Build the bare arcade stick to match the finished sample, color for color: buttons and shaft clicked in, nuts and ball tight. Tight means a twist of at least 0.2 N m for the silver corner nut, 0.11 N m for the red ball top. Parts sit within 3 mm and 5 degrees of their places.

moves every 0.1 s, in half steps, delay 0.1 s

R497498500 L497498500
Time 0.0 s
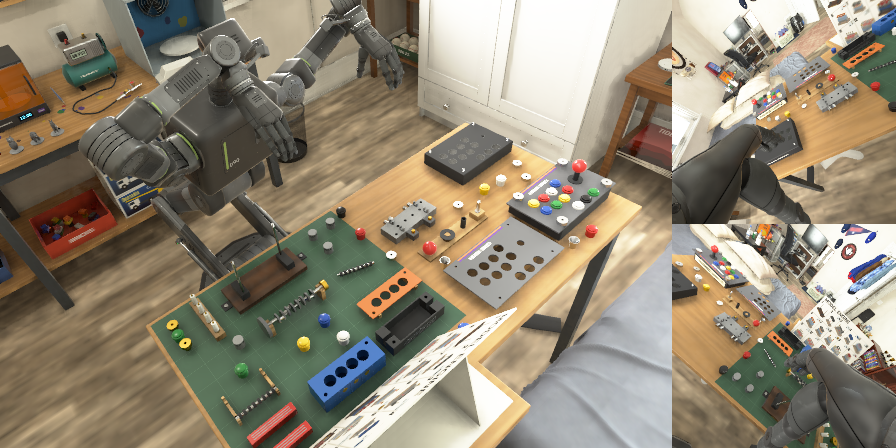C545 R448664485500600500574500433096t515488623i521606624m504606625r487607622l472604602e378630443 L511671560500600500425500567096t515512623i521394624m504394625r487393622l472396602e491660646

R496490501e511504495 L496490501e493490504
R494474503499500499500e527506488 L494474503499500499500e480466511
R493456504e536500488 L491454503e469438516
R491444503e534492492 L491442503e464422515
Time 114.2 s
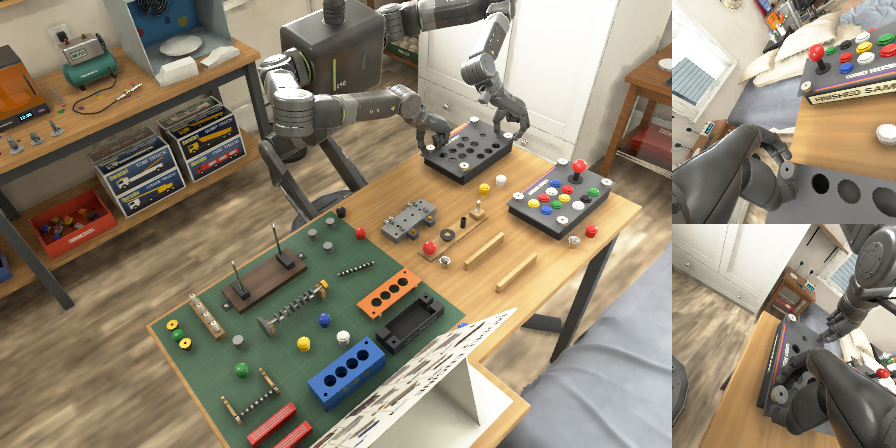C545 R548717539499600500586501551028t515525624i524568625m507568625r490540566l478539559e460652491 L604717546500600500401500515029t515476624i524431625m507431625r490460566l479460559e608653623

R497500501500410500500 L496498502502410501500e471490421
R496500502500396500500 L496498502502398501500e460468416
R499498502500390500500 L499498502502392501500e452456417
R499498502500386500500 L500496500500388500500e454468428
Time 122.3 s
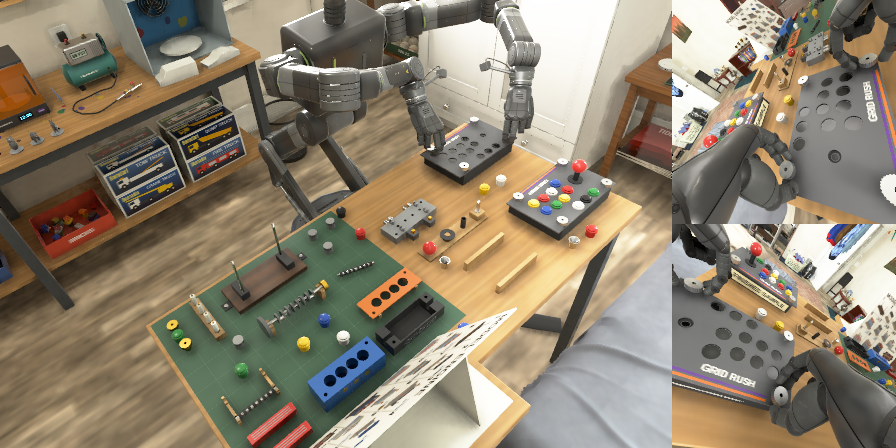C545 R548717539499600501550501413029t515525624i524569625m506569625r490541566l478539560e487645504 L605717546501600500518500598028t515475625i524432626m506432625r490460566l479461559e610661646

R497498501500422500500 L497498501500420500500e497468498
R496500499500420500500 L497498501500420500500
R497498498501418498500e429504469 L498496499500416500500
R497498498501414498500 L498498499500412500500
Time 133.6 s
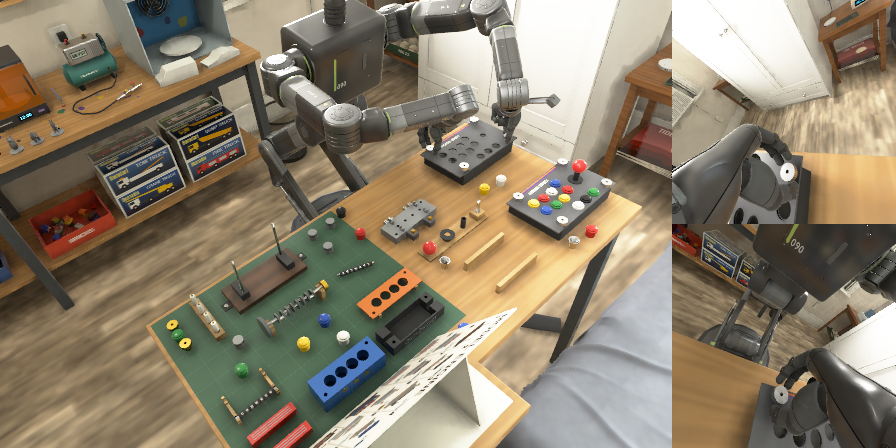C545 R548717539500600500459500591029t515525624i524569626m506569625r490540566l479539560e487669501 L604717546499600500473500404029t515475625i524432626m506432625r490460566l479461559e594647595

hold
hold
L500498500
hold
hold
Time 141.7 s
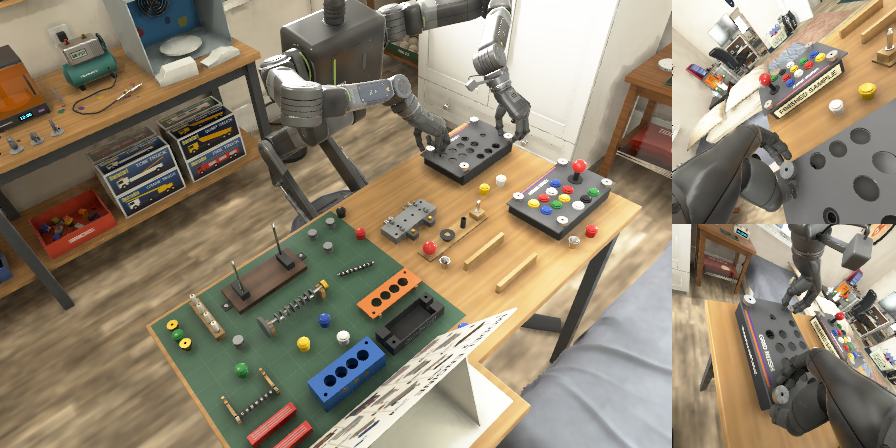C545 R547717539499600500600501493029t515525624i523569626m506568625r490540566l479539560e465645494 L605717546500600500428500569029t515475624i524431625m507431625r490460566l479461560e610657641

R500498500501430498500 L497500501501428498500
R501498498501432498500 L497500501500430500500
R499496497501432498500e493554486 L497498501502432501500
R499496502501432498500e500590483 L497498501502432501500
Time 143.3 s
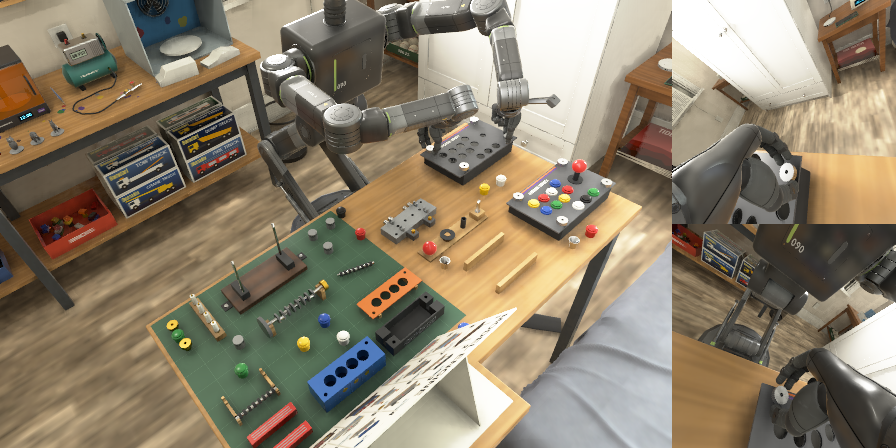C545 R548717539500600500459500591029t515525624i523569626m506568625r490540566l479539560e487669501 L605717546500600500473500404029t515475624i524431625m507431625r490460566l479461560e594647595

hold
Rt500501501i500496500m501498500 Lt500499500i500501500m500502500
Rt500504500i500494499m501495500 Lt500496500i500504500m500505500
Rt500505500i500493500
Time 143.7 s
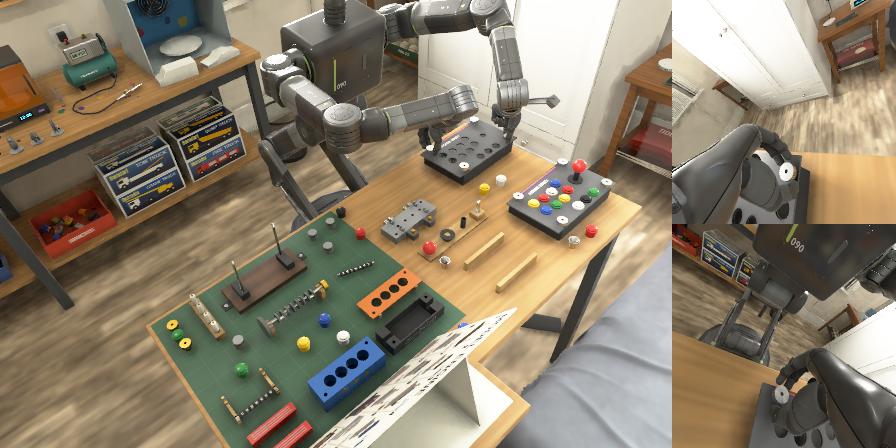C545 R548717539500600499459500591027t515525624i524566626m506567625r490540566l479539560e487669501 L605717546500600500473500404027t515474624i524432625m507432625r490460566l479461560e594647595

Rt500505500i500494500m500495500 Lt500496500i500504500m500505500
Rt500504500i500501500m499500500 Lt500501500i500504500m500505500
Rt500502499i500497499m500498499 Li500504500m500505500
Rt501509497i499494498m500495498r500500498l500500498 Li500505500m499500500
Rt501514496i498490497m500492497r500500497 Li500505500
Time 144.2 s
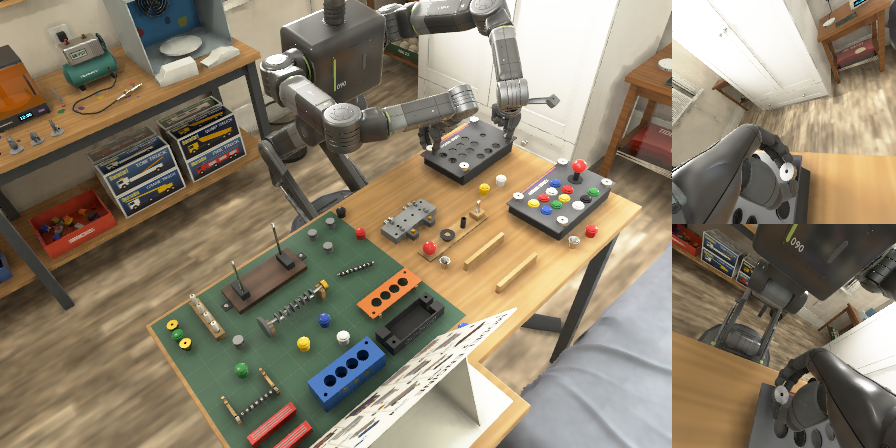C545 R548717539500600499459501591019t515529624i524563626m506564625r490540566l479539560e487669501 L605717546500600500473500404021t515474624i524438625m507438626r490460566l479461560e594647595

Rt501516495i498490497m499491497r500500497l501500497 Lt500497500i500501500m500503499
Rr500500497 Lt500490498i499503498m500507498r500500498l500499498
R499498502500506500500i499490497r500500497l501500498 L497498501500504500500i499504498r500500497l501500497
R500498500500540500500r500500497l500500498 L497498501500540500500t501489497i499505498m500507497r500500497l501499497
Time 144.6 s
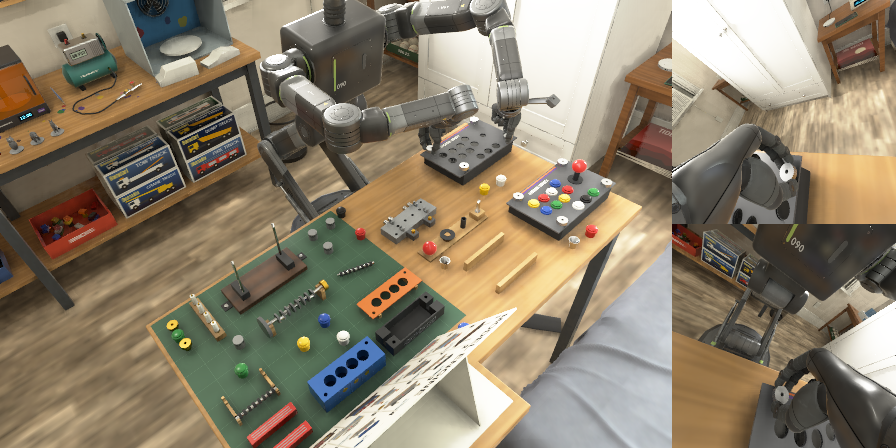C545 R548717539500600499459501591017t515531624i524562625m506563625r490540562l479540556e487669501 L605717546500600500473500404018t515472624i524439625m506439626r490460565l478461559e594647595

R498498499500582500500r500500497l500500498e435498464 L498498499500582500500t501489497i499506498r500500497l501499497e507470526
R497498501498606499500 L497496501500606500500r500500497
R498498499499612497500r500501497l500501498e410482459 L497496501500610500500t500488497i499507498m499508497r500500497l500500498
R498498499501610498500 L497498501500610500500t500486496m499509496r500500497l500500498e521470562
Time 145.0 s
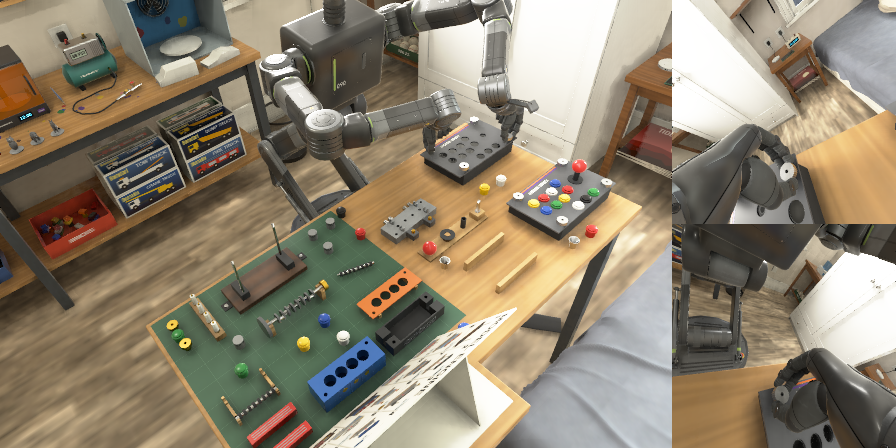C545 R547717539499600499514502599016t515531624i525561625m506563625r491540559l479540554e477668495 L605717546499600500425500434017t516472624i524439625m507439625r490460561l479460555e596642600

R500498500501610498500e426452477 L497498501500608500500t500485495i499508497l500500498
R500498500501598498500r499501499l500501498e445436489 L497496501500596500500r500499498l500499498
R498496499499586497500 L496496502500584500500t499485496l500499498e530510571
R498498499499576497500 L496498502500576500500r500499498
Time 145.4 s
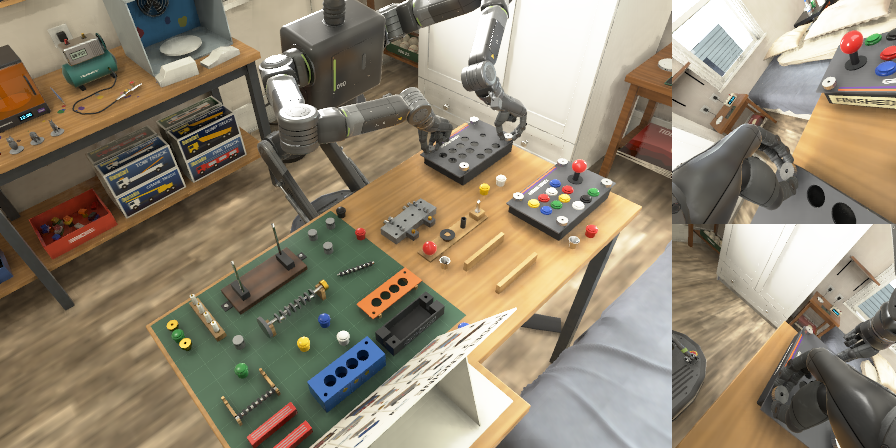C545 R548717539499600500576501565016t515531624i525562625m506563625r490541557l478541552e462659490 L605717546500600501400500499016t517471624i524439625m506439625r490459558l479459552e600637613

R498498499500572500500r500502499e496458507 L497498501499570502500
R498498499500570500500e503496502 L497496501499570502500
R498498499500570500500e509530497 L496496502497570501500t498486496m500510496r499498499l500499499
R498498499498578499500 L496498502498576499500e520538574
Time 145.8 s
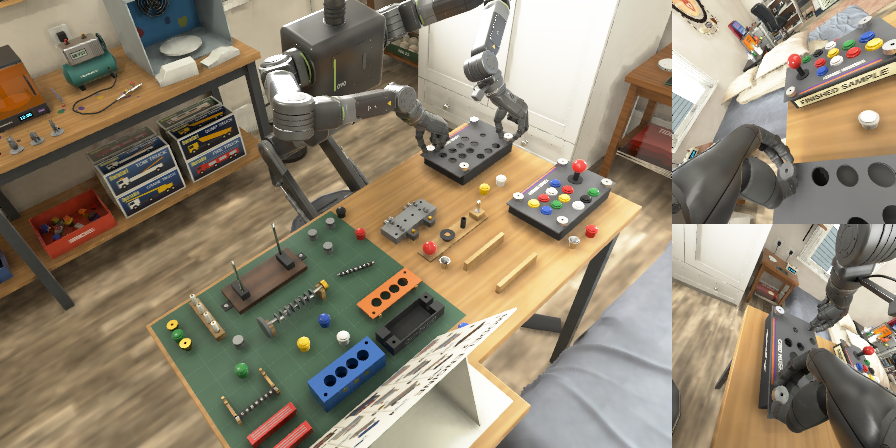C545 R548717539499600500598501520016t515530624i525561625m506562625r490543556l478541551e460651491 L605717546500600501413500548016t517470624i524439625m506439625r490459556l478459551e605640627

R498498499498588499500 L496498502500584500500
R498496499498594499500 L498498503499590502500
R498498499500586500500 L498498503499584502500
R498498499500576500500 L498498503499574502500
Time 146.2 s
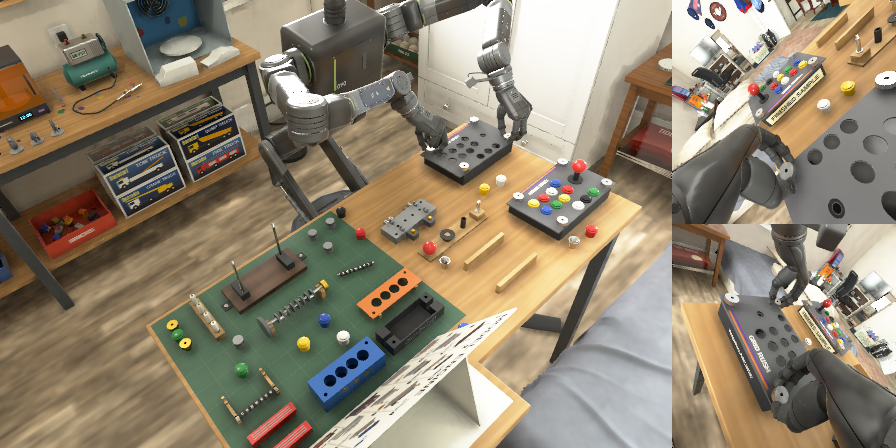C545 R548717539500600501592501461016t515530624i525561625m506562625r490543556l478541551e467654492 L605717546501600500454500589016t516470624i525439625m506438626r490457556l478458551e608646641

R497498498500572500500 L499498502502572501500
R497498498499570502500 L499498502499570502500
R497498498499572502500e563498535 L499498502499570502500e511552505
R497498498499572502500 L499498502499568502500e511572498
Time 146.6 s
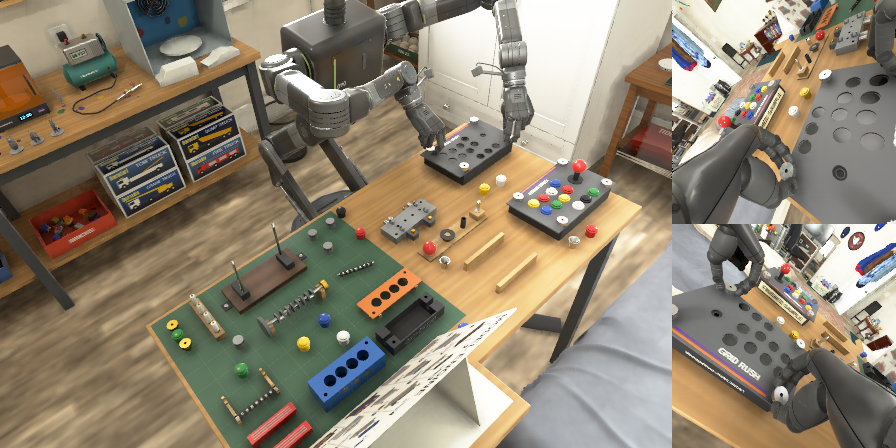C545 R548717539500600501562501421017t515530624i525561625m506562625r490543556l478541551e480655497 L604717546501600500504500600016t516470624i525439625m506438626r490457556l478458551e609650646

R497498498499580502500e560488543 L499498502502576501500e511578476
R496498499499590502500e564460555 L499498502502588501500
R496498499499598502500e564442567 L501498503502600501500
R497498501500606500500e553490550 L499498502502606501500
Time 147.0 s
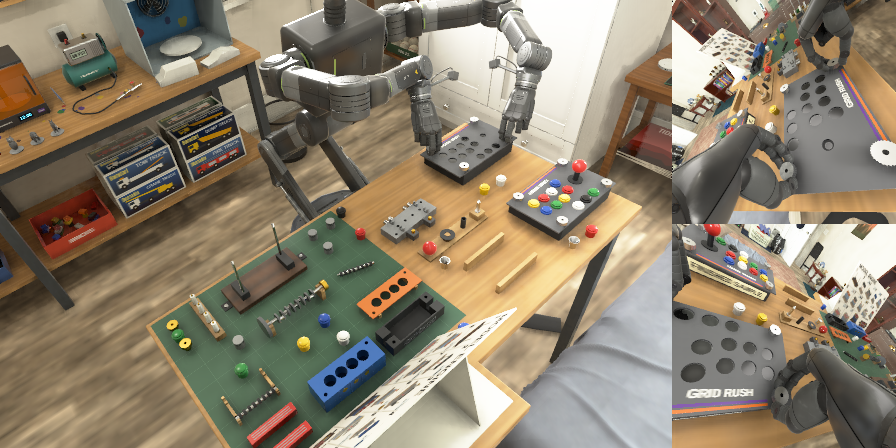C545 R548717539501600500508500400016t514529624i525560625m506562625r490543556l478541551e492652506 L605717546501600500557500582016t516470624i525439625m506439626r490457556l478458551e610663642

R496496499500598500500 L499498502502598501500
R496498499502572501500t504517495i497492497m500493497 L499498502501572503500
R496498499500550500500t506515496i498493498m500494497 L498496503502550501500
R497498501500542500500t508517496m500493497 L498496503503542499500t495486496
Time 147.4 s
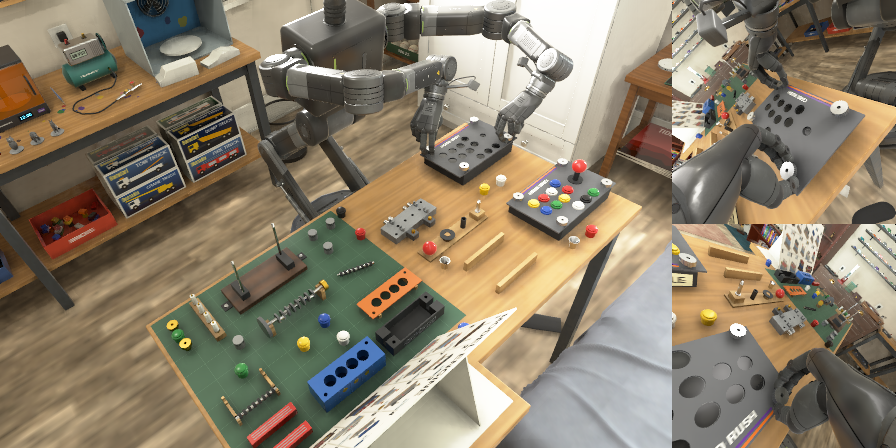C545 R548717539501600500451501413016t511529624i524560625m506562625r490543556l478541551e501652514 L605717546500600499594501535016t518470624i524438625m506439626r490457556l478458551e609666626

R496498502502538501500t508517495e514460526 L498498503503540499500
R496498502502536501500t509518495i498492497e517390560 L498498503502538501500
R497496501500526500500t509517495e512396561 L498496503500526500500
hold
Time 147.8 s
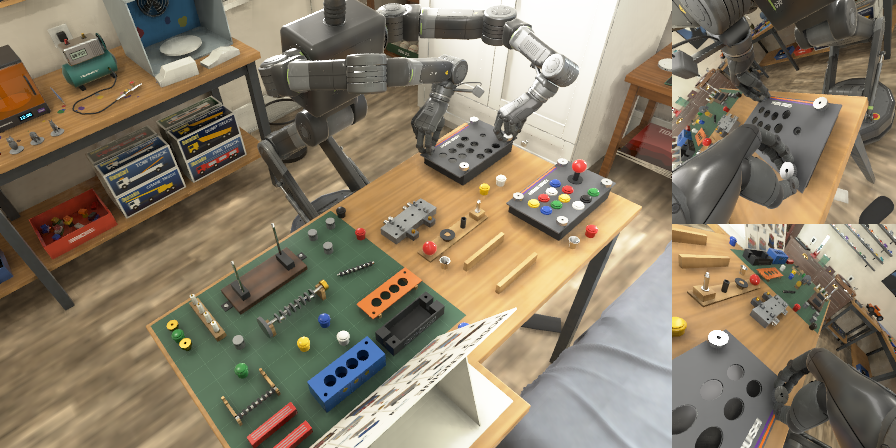C545 R548717539500600500430500429016t511530624i524560625m506562625r490543556l478541551e503644520 L604717546499600499600501509016t518470624i524439625m506440625r490457556l478458551e607667618

R497498501501504498500
R496498499
Lt494486495i498507498
Rt502510498i499496499m500496499 Lt496492498i499504499m500505498
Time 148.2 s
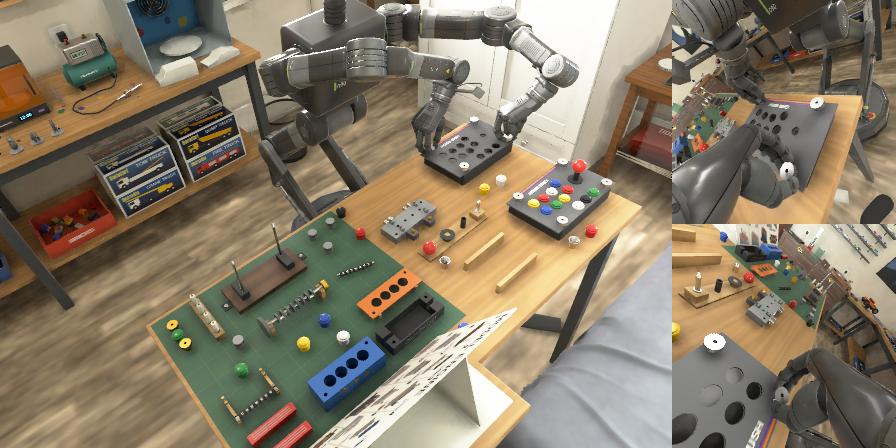C545 R548717539501600500428501431017t515529624i524560625m506562625r490543556l478541551e504638523 L604717546500600499600500507016t518471624i524438625m506439626r490457556l478458551e607667617

Rt500501500i500499500m500499500 L499498502t500499500i500501500m500501500
Rt500499500i500501500m500501500e501508496 Lt500501500i500499500m500499500
Rt500499500i500502500m500502500 Lt500502500i500499500m500499500
Rt501499500i500502500m500502500 Lt499502500i500498500m500498500
Rt501498500i500503500m500503500 Lt500502500i500498500m500498500
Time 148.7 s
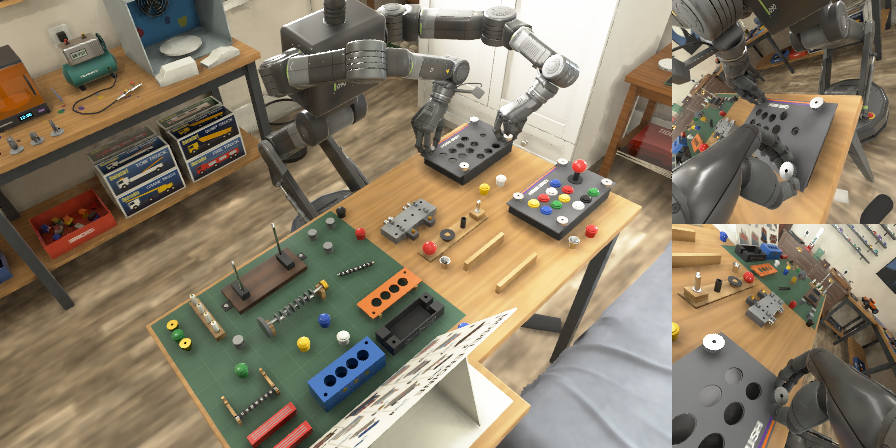C545 R548717539501600500428501431021t515527625i524562625m506564626r490543556l478541551e504638523 L605717546500600499600500506021t518473624i524436625m506437626r490457556l478458551e607667617

Rt501496500i500504500m500504500 Lt500503500i500496500m500496500
Rt500497500i500504500r500499501l500500501 Lt500502500i500497500m500497499
Rt499500500i500504500r500498504l500499503 Lt500501500
Rm500501500r500499503l501497504 Lt499500500i500499500m500497500r500502504l500502504
Rt500501500r500499506l501498505 Lt498500500r500501504l500501503
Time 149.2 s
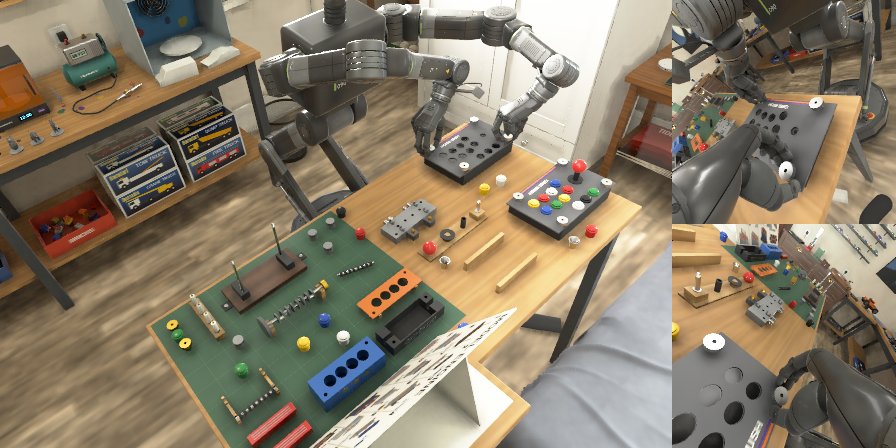C545 R548717539501600500428501431029t515524625i524567625m506568626r490542557l478541552e504638523 L605717546500600499600500507027t518475624i524433625m506433625r490457556l478458551e607667617

Rr500499505l500499503 Li500499500r500502507l501502506
R497498501500484500500r500500504l500500502e498514489 L497496501501484498500t498500500m501500500l501500503
R497498501500450500500i499500500r500500502l500500502e489538466 L497498501501450498500r500500504l500500503
R497498501500424500500r500500502e479554449 L497498501500424500500r500500502l500500502
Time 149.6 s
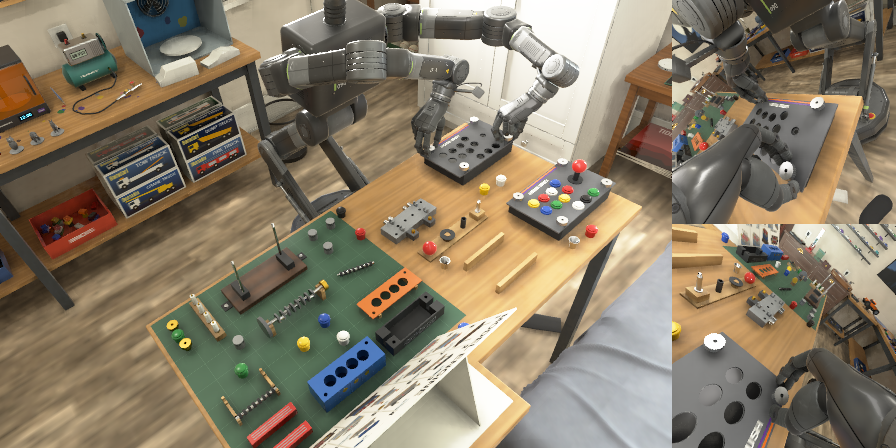C545 R548717539501600500430501428029t515525625i524568625m506569626r490541564l478539557e503639522 L605717546500600500599500510029t516475624i524432625m506431626r490460563l478460556e607667618

R497498501500412500500l501500502e471552447 L499496502499412502500r500500502
R497498501500410500500e468514462 L497496501499408502500
R497498501500410500500 L497496501498408499500r500500501l501500501
R497496501498426499500l500500501e465476477 L494496501498426499500i499500500
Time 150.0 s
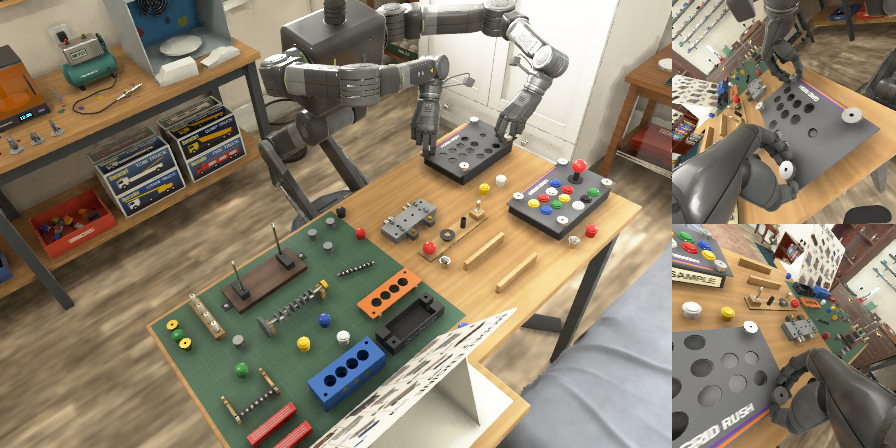C545 R548718539500600501481501402029t515525625i523568625m506569626r490541565l479539559e498647512 L605717546500600500578500563029t515475624i524432625m507431626r490460565l478460558e610666633

R497498501499460497500 L496496499497460501500l500501501
R498498499501488498500 Ll500501501
L500500500500498500500
R497500501500500500500
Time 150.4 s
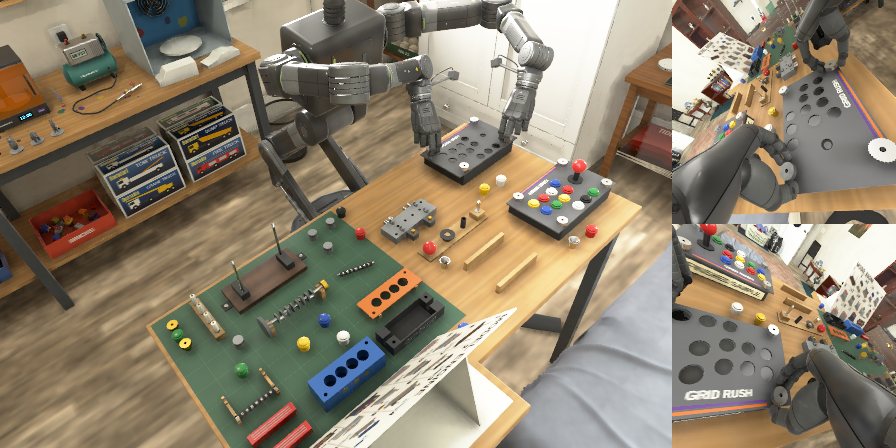C545 R548717539500600500515500401029t515525625i523568625m506569626r490541566l479539560e493644509 L604717546500600500553500585029t515475624i523432625m507431626r490460566l478461560e610664641

hold
hold
R497496501
L496498499
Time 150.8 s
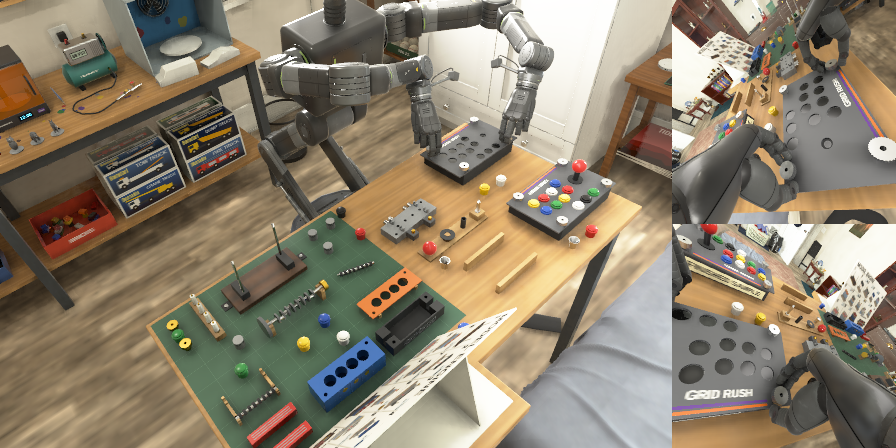C545 R548717539500600500515500401029t515525625i523568625m506569626r490541566l479539560e493644509 L605717546500600500552500585029t515475624i523432625m507431626r490460566l478461560e610664642

R497496501
hold
L496496502
hold
L497496501
Rt500503500i500498500m500497500 Lt500498500i500502500m500503500
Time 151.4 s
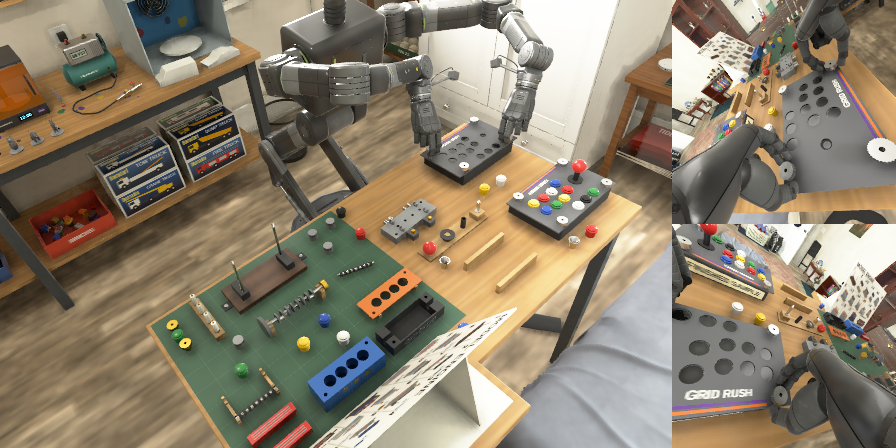C545 R548717539500600500515500401029t515525625i523568625m506569626r490541566l479539560e493644509 L604717546500600500553500585029t515475624i523432625m507431626r490460566l478461560e610664642

Rt500506500i500495500m500494500 Lt500495500i500505500m500506500
Lt500495500
Rt500501500i500495500m500494500 Lt500495500i500505500m500506500
Ri500495500m500494500 Lt500501500i500505500m500501499
Rt500506499i500498500m500497499 Lt500499500i500501500m500502499
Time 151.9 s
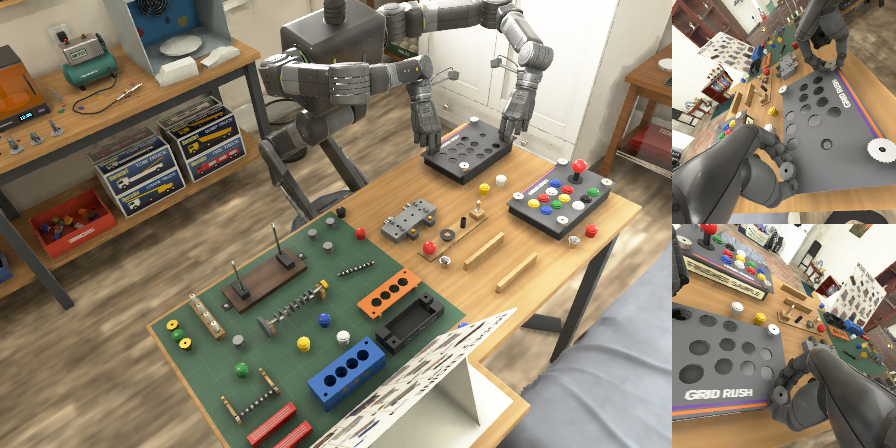C545 R548717539500600500515500401020t515527625i524563626m506562626r490541566l479539560e493644509 L604717546500600500553500585020t515471625i524437626m507436626r490460566l478461560e610664642

Rt502521494i499492497m500492496r500500498l500501498 Lt501486496i499505498m499508497r500500499l500500499
Rt503534486i498487494m499487492r500500497l501500497 Lt502475491i498510496m499513495r500500497l501500497
R497498501500504500500t504538483i497483493m499484491l501500497 L497498501500502500500t502473490i498512496m499513494
R498498499500524500500t504536484r500500497l501500497 L497498501500524500500t502475491m499514494r500500497l501499497
R498496499500548500500m499483492r500500497 L498496499500548500500r500500497l501499497
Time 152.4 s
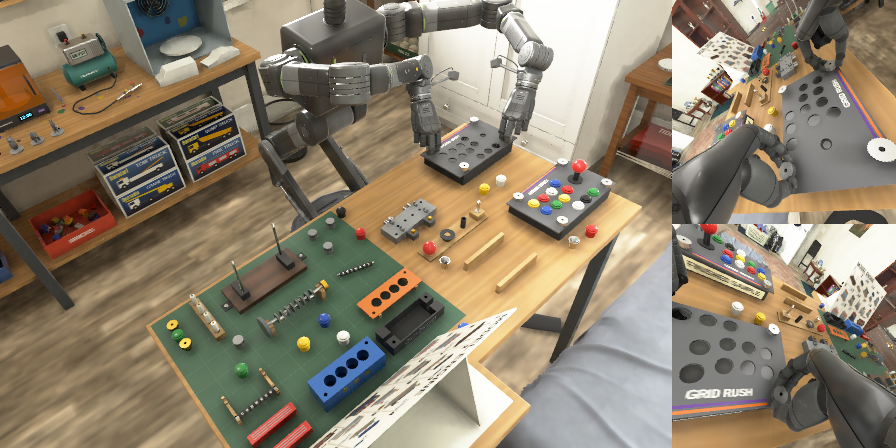C545 R548717539500600501514501401016t515531624i524562625m506561625r490541563l479539557e493644509 L604717546500600500553500585016t516469624i523438625m506437626r490460563l479461557e610664642

R497496498500564500500l500500498 L498496499500564500500
R496498499500568500500r500500497l500500498e527536513 L497498501500566500500t499476491r500500497l500500498
R497498498500566500500t508536483l500501498 L496498502501566498500t497473489i498515495m501513494l500500498e494502438
R496498499500566500500 L497498501501566498500t497470487i498516494m501515493r500499497l500500498
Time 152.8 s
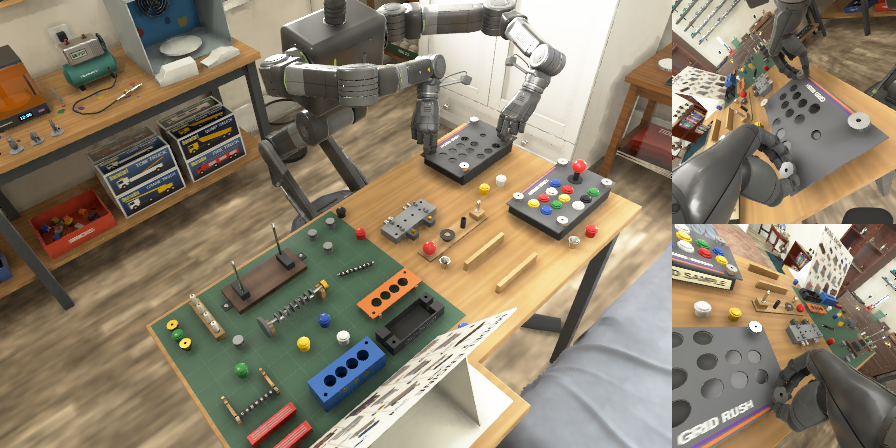C545 R548717539501600501475501403014t510531624i523561625m504560625r490540560l479539554e498648512 L605717546500600499581501559015t520468624i523438625m505439625r490460560l479460554e610667633

R496496499500558500500t513536484r500501498l500501498 L496496499501558498500t497467485i498518493m500517492l500499498
R496498499500548500500e517490521 L496496502500550500500t495468485r500499498
R499498502500542500500e516422547 L496496502500544500500t493467485m500515493r500499499l500499499
R500496500498532499500t515535483i497483493m501487493r499501499l500501499e514402558 L496496499500532500500i496516493m502515492r500499499l500499499e491500470
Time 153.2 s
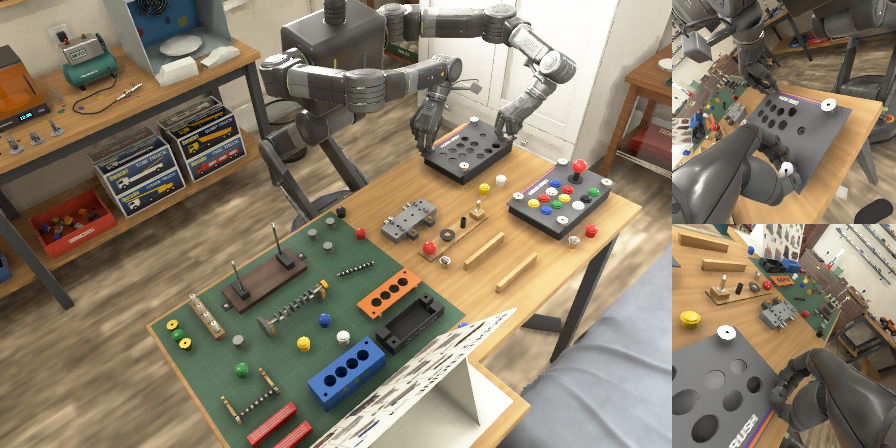C545 R547717539500600501439501421012t508532623i524561625m504558624r490541557l479541552e502651515 L605717546500600499598500522012t522467624i525440625m503440625r490459557l478459552e608667621

Lt491469485m502516492r500499499
Rt515532485i497478491m501490495r499501499e501480513 Li497513495r499499499
R503496492
R503496492 Lt490468485r500499500
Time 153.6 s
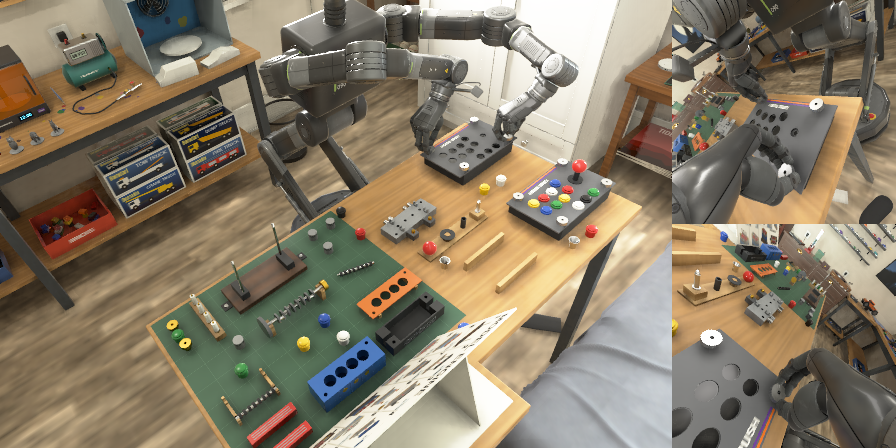C545 R547717540500600500428500430010t509535623i524563625m506556623r490542556l478542551e504639523 L604717547500600499600500508012t522467624i523441624m505439625r490458556l478458551e607667617

Rt515531485r500501500
Rt510520493i496486495m499494497 Lt496481493i499508497m501511495
Rt501504499i499498499m500499499r500499500 Lt499496499i500501499m500502499
Rt499499500i500501500m500501500r500499500 Lt500501500i500499500m500499500r499501500
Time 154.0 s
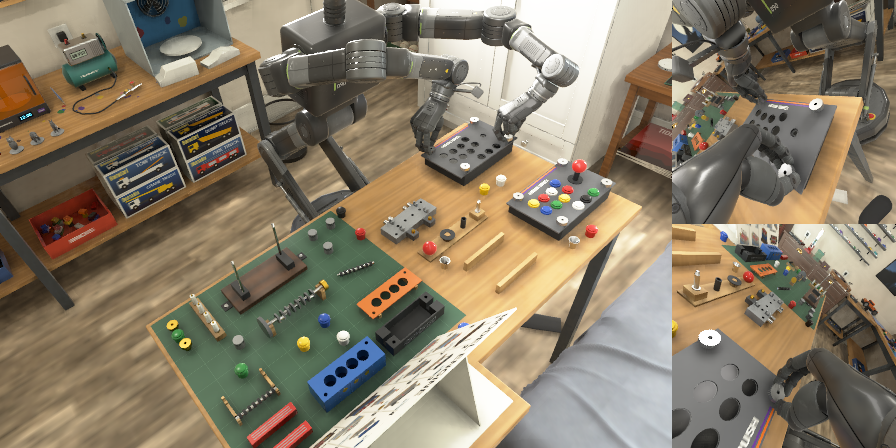C545 R547717539500600500428500430011t510534623i526563625m507557623r490543556l478542551e504638523 L604717546500600500600500508012t522467624i523441624m505439625r490457556l478458551e607667617

Rt500499500i500501500m500501500 Lt499501500i500498500m500498500
Rt501499500i500502500m500501500 Lt499501499i500498500m500498500
Rt501499500i500502500m500502500 Lt498501499i500498500m500497500
Rt503493500i499507500m500508500r500499502l500499502 Lt496507500i500493501m500493500r500500502l500501502
Rt505490500m500512500r500499504l500499503 Lt493508501i500493501m501494500r501503503l500501503
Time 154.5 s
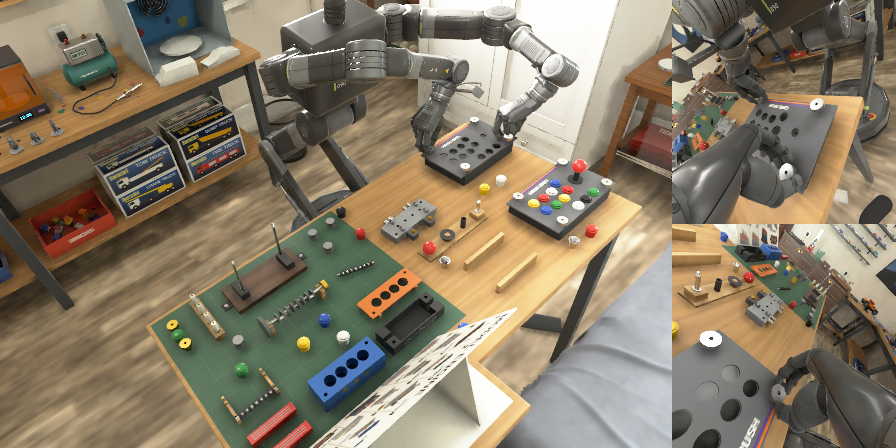C545 R547717539500600500428500430016t509531623i526566625m507560624r490542556l478542551e504638523 L604717546500600499600500508018t523471624i524438624m505436625r489458556l478458551e607667617

Rt505491501i498503500m500512501l501497504 Lt492507501r501501506l501503504
Rt503497501m500505501r500499506l501499505 Lt496502500i500497500m501498500r500501504l501501505
R496492502m500500501 L498492503t499499500r500500503
R497482501500496500500r500500504l500500503e498508489 L498482503500496500500r500500502l500500503
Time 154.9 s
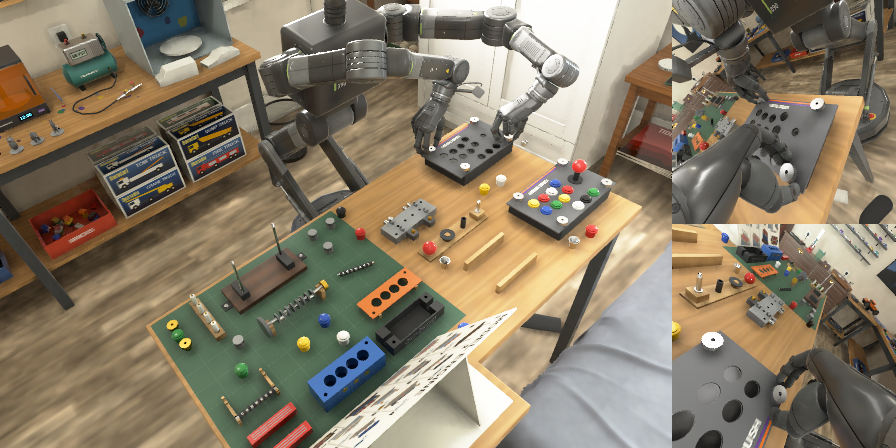C545 R548717539501600500428500430035t514522624i524571625m507573625r490540561l479539555e504638523 L604717546500600499600500508033t515478625i524431625m506430625r490460562l479461556e607667617

R497476501500488500500r500500502e492512483 L497476501500488500500t500499500r500500502
R498482499500474500500r500500502l500500502e492518480 L496480499500476500500r500500502l500500502
R498488499500464500500e488516478 L494486501500466500500r500500502
R499490497500462500500e490524476 L497490505500462500500r500500502
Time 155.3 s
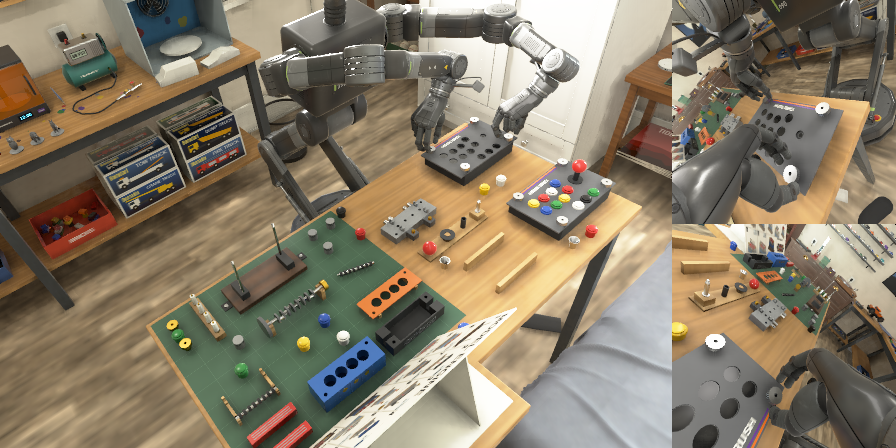C545 R548714539500600500435500424033t515523625i524571625m507571625r490540565l478539559e502640520 L604714546500600499599500516032t516477624i524430625m506429625r490460564l478461559e608665620

R501492496500462500500e490526476 L494492506500462500500
R502490494500460500500e486514478 L494490506500460500500
R502492494500460500500e485504483 L491492506500460500500
R503492495500460500500e483486489 L493490507500460500500
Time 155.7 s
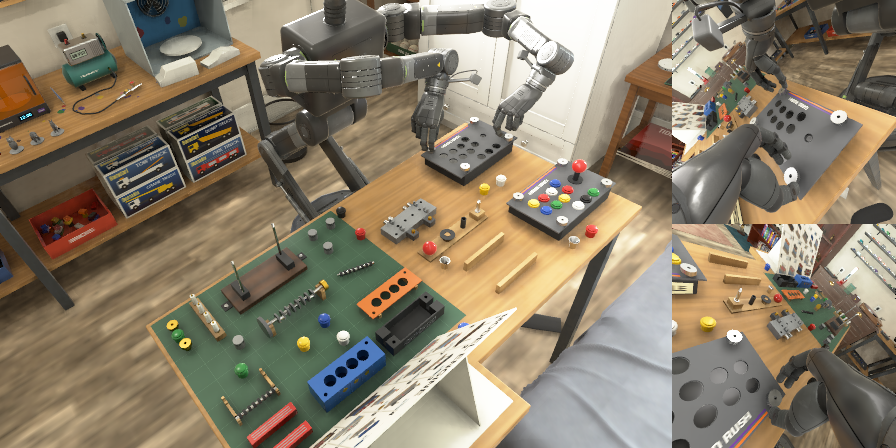C545 R548712538500600500458500409033t515523625i524571625m507571625r490540566l478539560e500644515 L604712547500600500591500542032t516477624i524430625m506429625r490460566l478461560e610665628

R504492493501460498500e483470496 L493488507498462499500
R503490492498462499500e482466495 L492490509500462500500
R504490491500462500500e478476493 L490492508500462500500
R505490489500462500500e479486488 L490490508500462500500
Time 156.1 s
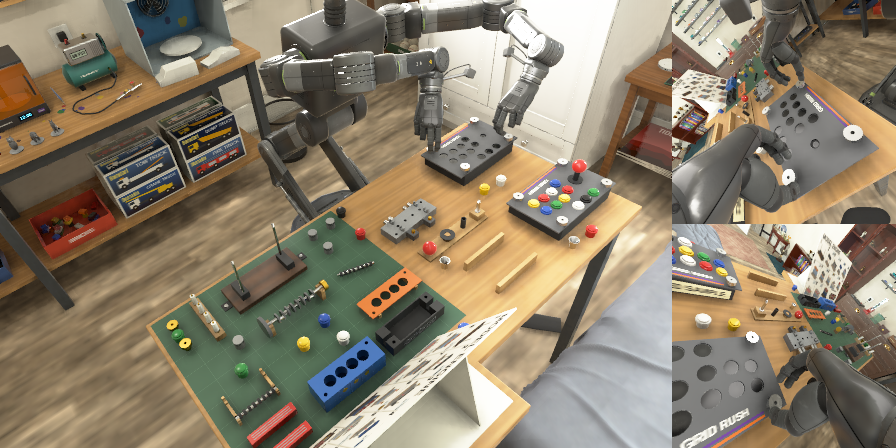C545 R549711537500600500485500401033t515523625i524571625m507571625r490540566l478539560e496639514 L603711548500600500576500565032t516477624i524430625m506429625r490460566l478461560e610663637

R505494489501460498500e477492484 L489492509500462500500
R508492488501460498500e475496480 L488492511500460500500
R508490488500460500500e473508475 L488490511498460499500
R507490490500462500500 L487490513497462501500
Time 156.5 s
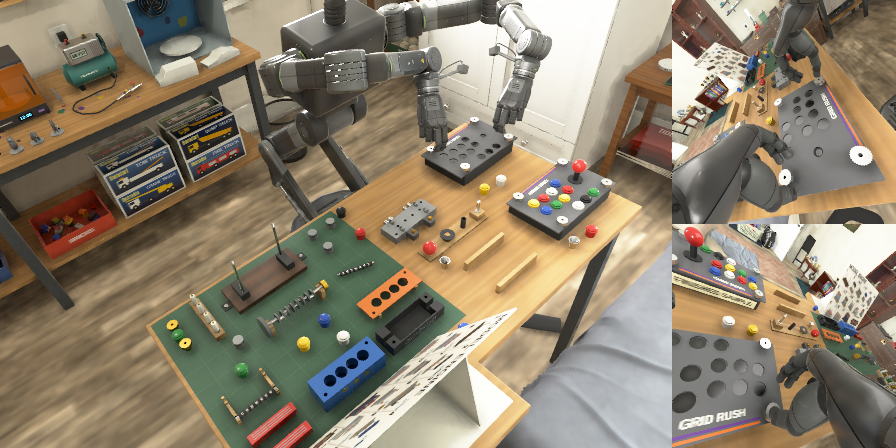C545 R551710534500600501513501401033t515523625i524571625m507571625r490540566l478539560e491637510 L601710550500600501555499584032t516477624i524430625m506429625r490460566l478461560e610661645

R506494487501462498500 L488494514500462500500
R509492487499460497500 L487490513500462500500
R509492487498460499500 L487490513500460500500
R507492486500462500500 L487492513500462500500
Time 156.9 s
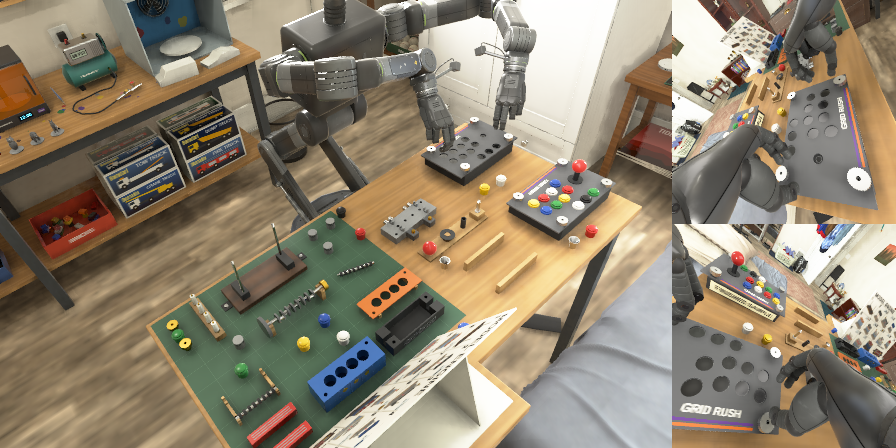C545 R553708532500600501540501408033t515523625i524571625m507571625r490540566l478539560e485638505 L599709553500600500530500595032t516477624i524430625m506429625r490460566l478461560e609660652

R507494486500462500500 L488492514500462500500
R509494487501460498500e466504479 L487494513500462500500
R509494487501460498500e468502483 L487494513500460500500
R507492486501462498500 L487494513500460500500
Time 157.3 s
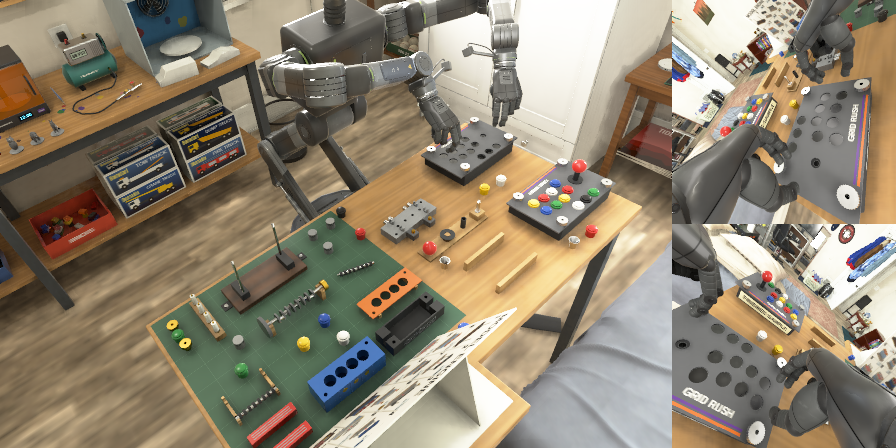C545 R556707529499600500564501423033t515523625i524571625m507571625r490540566l478539560e478639501 L597708555500600500503500600032t516477624i524430625m506429625r490460566l478461560e608658657

R507494486500462500500 L486494514502462501500e498488503
R509494487500460500500 L487494513502462501500
R509494487501460498500 L487494513500462500500
R509494487501462498500 L487494513500460500500
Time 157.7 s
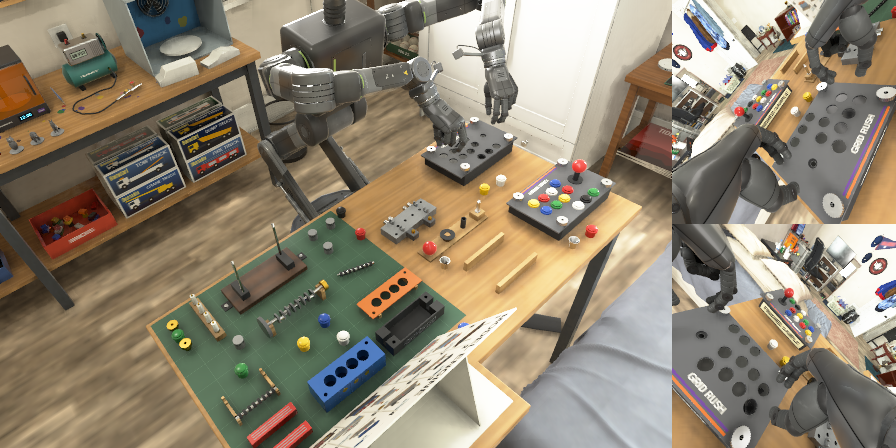C545 R558707526499600500582501443033t515523625i524571625m507571625r490540566l478539560e472641498 L595707558500600500476500597032t516477624i524430625m506429625r490460566l478461560e608656658

R509494487501462498500 L487492513500460500500
R508496488500460500500 L487494513500462500500
R507496486500460500500e482512490 L487496513501462498500
R508496488498460499500e484510492 L487496513501460498500
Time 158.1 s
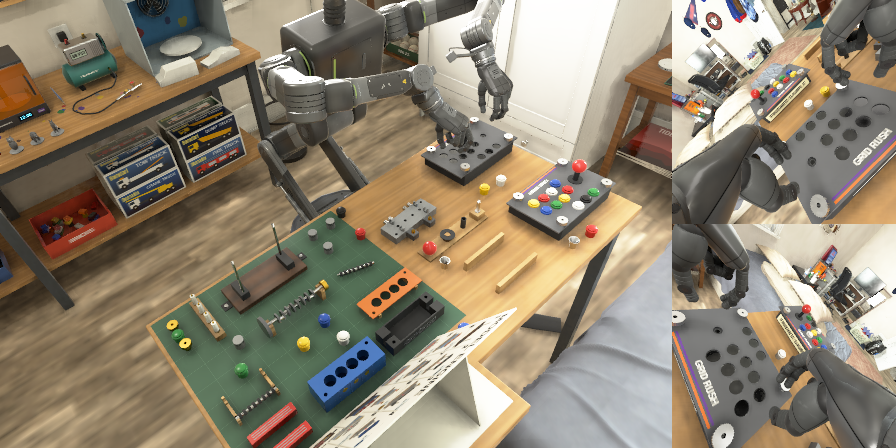C545 R560706523499600501595501468033t515523625i524571625m507571625r490540566l478539560e467644495 L593706561500600500450500587032t516477624i524430625m506429625r490460566l478461560e608656657

R506496487501462498500e490514493 L487496513500460500500
R505498489501462498500e493520493 L487496513502462501500
R508496488501460498500 L488496511502462501500
R507498490498460499500 L489496509501462498500
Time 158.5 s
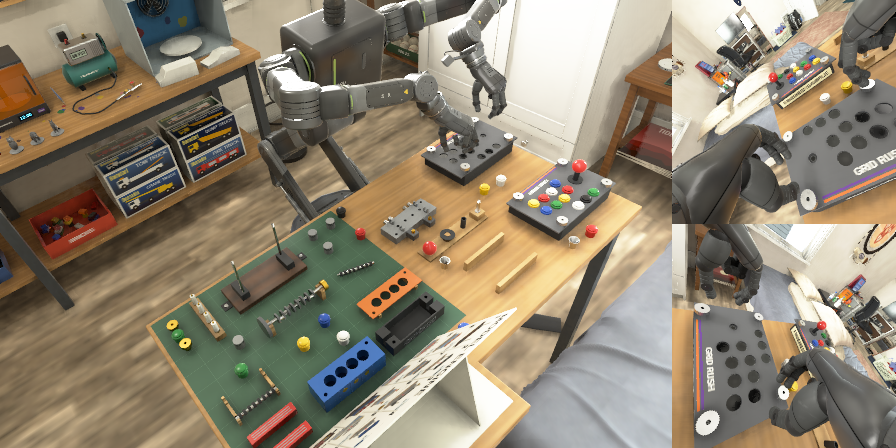C545 R562706521499600501600501495033t515523625i524571625m507571625r490540566l478539560e465647493 L590706563500600500428500570032t516477624i524430625m506429625r490460566l478461560e609653652

R507498490500460500500 L489498509501462498500
R504498491500460500500 L489498509500460500500e501486460
R504498491501460498500 L489498509500462500500e498482460
R503498492500460500500 L489498509500462500500
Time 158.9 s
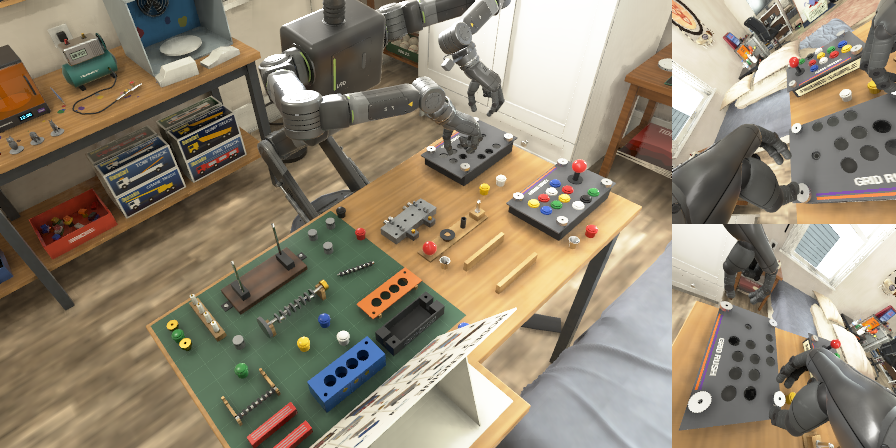C545 R564706519499600500597501523033t515523625i524571625m507571625r490540566l478539560e466652492 L589706565500600500412500548032t516477624i524430625m506429625r490460566l478461560e609651644

R504498493498462499500 L490498508502462501500
R503500495498462499500 L492500509502462501500
R503500495500460500500 L493498507501460498500e494488455
R503500495500460500500 L493498507501460498500e492478458
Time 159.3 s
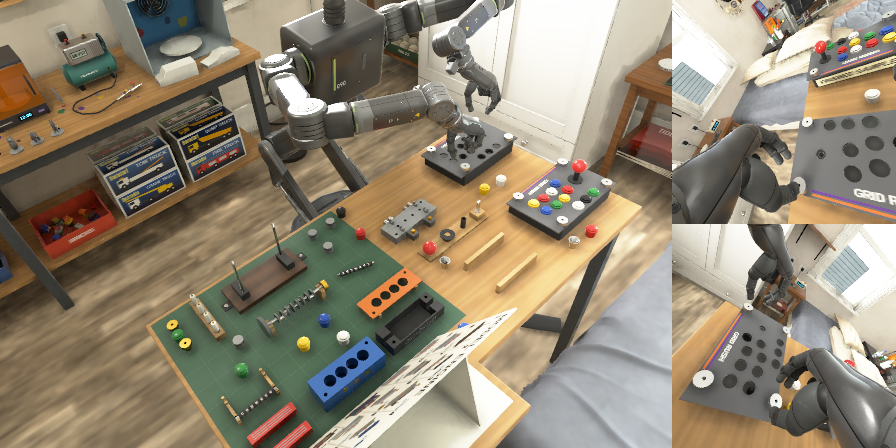C545 R565706517499600500587501549033t515523625i524571625m507571625r490540566l478539560e469658492 L587706567500600500403500522032t516477624i524430625m506429625r490460566l478461560e609649636

R503500495500460500500 L491498506500462500500e489468466
R502500494500460500500 L494500506500462500500e486466467
R501498496500460500500 L494500506500462500500e483466464
R501500496500462500500 L494500506502462501500e482466466
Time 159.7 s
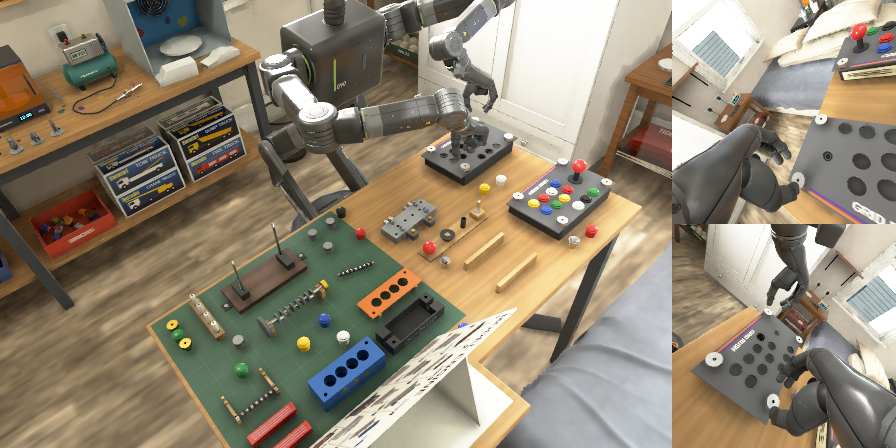C545 R566706516499600500570501571033t515523625i524571625m507571625r490540566l478539560e475663494 L586706568500600500400500495032t516477624i524430625m506429625r490460566l478461560e606643629

R501500498500462500500 L494498506502462501500e483466472
R500500500500460500500 L495498504500460500500e481468471
R500500500498460499500 L495498504500462500500e480470472
R499500497498460499500 L495500504500462500500e481470475
